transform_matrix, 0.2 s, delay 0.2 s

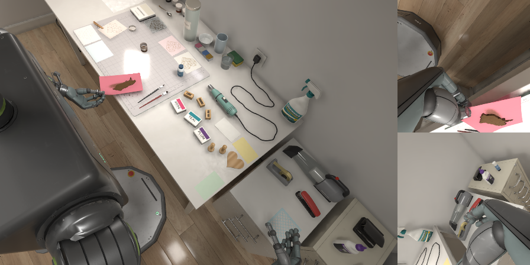R 492 -541 960, 64 75 -20, 63 -65 -43, 114, tips 18 -13 147, 25 124 148, 5 125 149, -15 125 145, -33 123 122. L 273 453 768, 94 -33 -4, 12 24 96, 0, tips 17 -48 149, 25 -61 150, 4 -59 149, -15 -57 145, -32 -59 130. Camera 172 -311 1752, 35 27 -90, 78 -61 12
right matrix: 0.453 0.625 0.635 0.492 -0.147 -0.650 0.745 -0.541 0.879 -0.431 -0.203 0.960; gripper: 0.114; thumb: 0.018 -0.013 0.147; index: 0.025 0.124 0.148; middle: 0.005 0.125 0.149; ring: -0.015 0.125 0.145; little: -0.033 0.123 0.122
left matrix: 0.307 0.121 0.944 0.273 0.915 0.236 -0.327 0.453 -0.262 0.964 -0.038 0.768; gripper: 0.000; thumb: 0.017 -0.048 0.149; index: 0.025 -0.061 0.150; middle: 0.004 -0.059 0.149; ring: -0.015 -0.057 0.145; little: -0.032 -0.059 0.130

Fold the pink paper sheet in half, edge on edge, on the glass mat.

right matrix: 0.453 0.626 0.635 0.492 -0.146 -0.651 0.745 -0.542 0.879 -0.430 -0.203 0.960
left thumb: 0.019 -0.062 0.144; index: 0.025 -0.052 0.146; middle: 0.005 -0.057 0.147
